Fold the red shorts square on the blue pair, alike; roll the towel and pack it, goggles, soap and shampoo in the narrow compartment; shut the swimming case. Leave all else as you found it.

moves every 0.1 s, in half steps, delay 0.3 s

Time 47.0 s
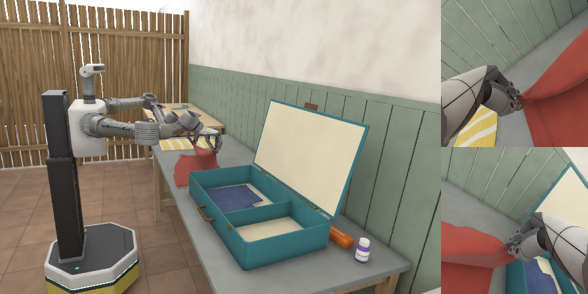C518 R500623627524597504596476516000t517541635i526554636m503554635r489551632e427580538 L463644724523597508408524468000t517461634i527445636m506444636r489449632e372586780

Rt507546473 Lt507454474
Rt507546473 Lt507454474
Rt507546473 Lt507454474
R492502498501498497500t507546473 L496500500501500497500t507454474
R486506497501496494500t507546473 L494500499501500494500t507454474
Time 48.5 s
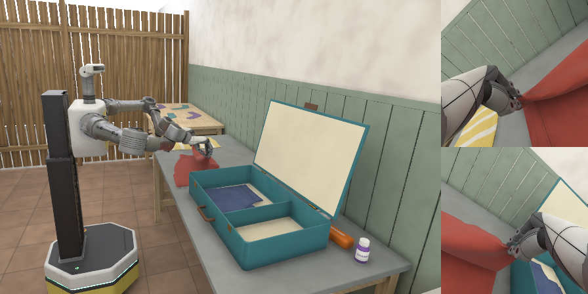C518 R487633622542589516584455529000t517541635i526554636m503554635r489551632e414587523 L459648723538591514414541469000t517461634i527445636m506443636r489449632e370595781

R462524488507486484500t507545473e469512477 L487508499505500485500t507454474e501518497
R463524486507488484500t507545473 L489508497503500486500t507454474
R466522488506488487500t507545474 L489508497503500489500t507454474
R470520490505490490500t507545474 L490504499504500491500t507455475
R477514493504492491500t507545474 L491504501503500493500t507455475
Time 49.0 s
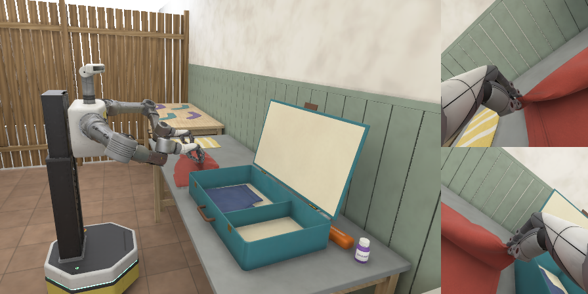C518 R477640619552581526573441535000t517541634i526554636m503554635r489551632e405591516 L457650722549585517420552471000t517460634i527444636m506443636r489449632e369600782

R485510495501494494500t507545474 L494504501501498494500t507455475
R492504498t507545474 Lt507455475
Rt507545474 L497498502502500499500t507455475
Rt507545474 Lt507455475
Rt507545474 Lt507455475
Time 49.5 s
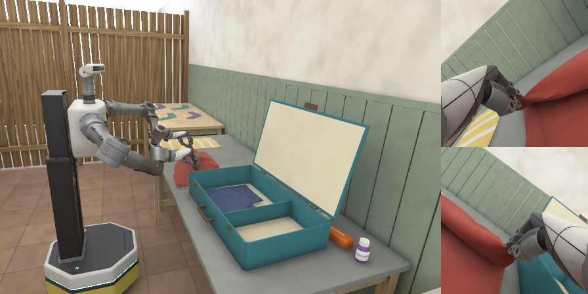C518 R473644617556577532566436538000t517541634i526554636m503554635r489551632e401593513 L456651722554582519423557472000t517460634i527444636m506443636r489449632e369603781

Rt507545474 L498498501t507455475
Rt507545474 Lt507455475
R496498500t507545474 Lt507455475
R493502500501500497500t507545474 L496500500t507455475
R491506496t507545474 L494504499t507455475
R487512494500498500500t507545474 L492508498t507455475
R481516493500496500500t507545474 L492508498t507455475
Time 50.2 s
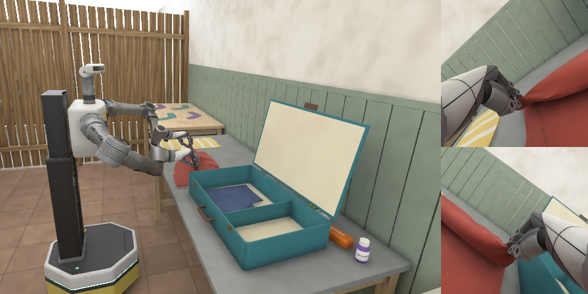C518 R472644617556576532566435538000t517541634i526554636m503554635r489551632e401593513 L456651722554582520423557472000t517460634i527444636m506443636r489449632e369603781

R478518490t507545474 L490510499498500501500t507455475
R478520488501498497500t507545474 L490512499t507455475
R478520488t507545474 L489512497t507455475
R479520489502498499500t507545474 L491512496t507455475
R479520489502496499500t507545474 L492512498498500501500t507455475e504502495
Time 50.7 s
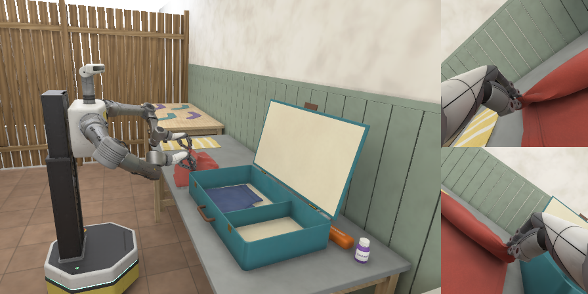C518 R468649615556576534565435539000t517541634i526554636m503554635r489551632e398595511 L454654721553582519422557472000t517460634i527444636m506443636r489449632e368606781

R476522489t507545474 L490512499t507455475e502502496
R476522489500498500500t507545474 L489510497t507455475
R478520490500498500500t507545474 L489512497501500502500t507455475
R479520489499496498500t507545474 L490514499t507455475
R479520489t507545474 L490512499t507455475
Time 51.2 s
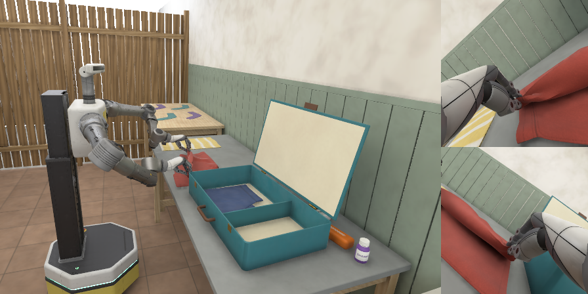C518 R462655612556575536563434540000t517542634i526554636m503554635r489551632e395596509 L452658720553583519422556472000t517460634i527444636m506443636r489449632e368608781

R479518489500498500500t507545474 L490510499498500501500t507455475
R483514492500498500500t507545474 L493508500t507454475
R487510494t507545474 L496504500t507454475
R492504495500498500500t507545474 L496502500t507455475
R496500498t506545474 Lt507455474
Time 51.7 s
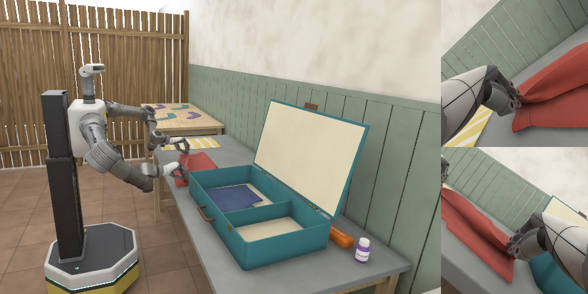C518 R457661609556574537562433541000t517542634i526554636m503554635r489551632e392597508 L450661719551584518421555472000t517460634i527444636m506443636r489449632e368610780

Rt506545474 Lt507454474
Rt506545474 Lt507454474
R497498499t506545474 Lt507455474
Rt506541477i492476487m502488493r500502500 Lt506458478i491526487m500515492r500498500
R500498500t502522490i496491495m503500498r500513502 Lt502477490i496510495m501503496r500491500
R501496502t498494499i500514501m502515501r500521501 L499496503t499504498i499489499m500487498r500480501
R501496502t497482501i499520500m502522501r500522500e508498505 Lt497516500i500481500m499487498r500478501
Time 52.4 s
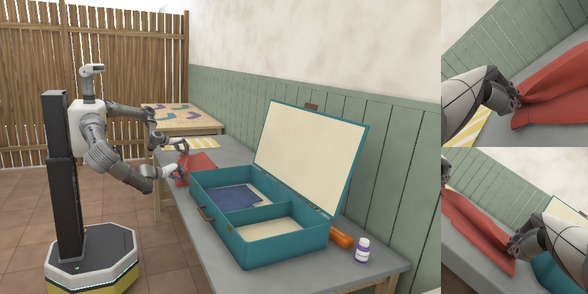C518 R456662609555574538562433541000t517542634i526555636m503554635r489551631e392597508 L450662719551584518421555472000t517460634i527444636m506443637r489449632e368611780

R503496501t496478501i499520498m501521500r500514499 L499496503t497519501i498479499m498483500r500487499
R504494502t498486501i499512499m501510500r500507499 L501494502i498486499m499489500r500492499
R504494502t499496500i500503500 Lt499504500i499496499m499495500
R504496502m500499500 L498496501t500499500i500501500
R504496502 L498496501
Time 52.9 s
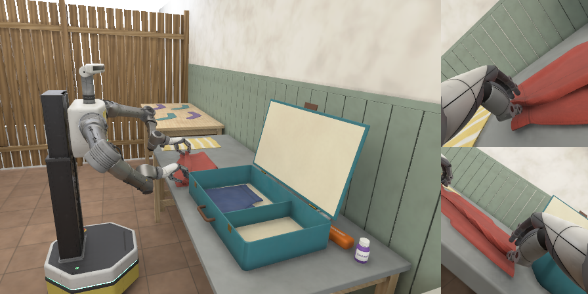C518 R457662609555574538562433542035t514526634i525576635m506577635r489576632e393597508 L450662719551584518421555472034t514475634i525424636m507425635r489426632e368610780

hold
hold
L498498501
hold
hold
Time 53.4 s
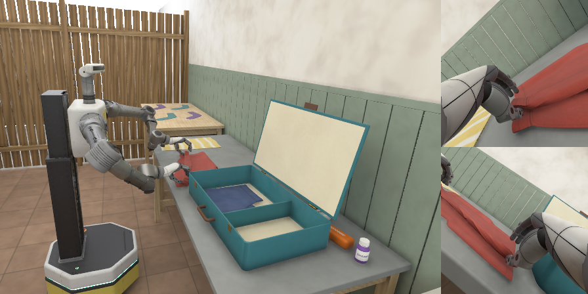C518 R459661609555574538562433542036t514524635i525577636m506577635r489577631e393597509 L450661720552584518421555472036t514475634i525423635m506423635r489423631e368610780

R493498500 L493498500
R488496496 L485498498
R480496491 L477496493
R474494488 L471494492e502500496
R471492488 L468492490e500500500
R468490487 L466490491e499502498
R471488488 L467490492
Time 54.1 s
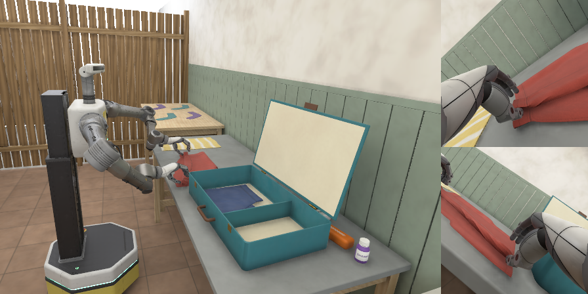C518 R455661607555574537562433542036t514524635i525577636m506577635r489577631e391594508 L446660718552584518421555472036t514475634i525423635m506423635r489423631e367610781

R474486488 L470488493
R479484489499500503500 L471484492499500503500
R480480491496500505500 L473480495499502506500
R481474493494500506500 L476476499498504508500
R483470492495500508500 L478470499497506507500e491468513
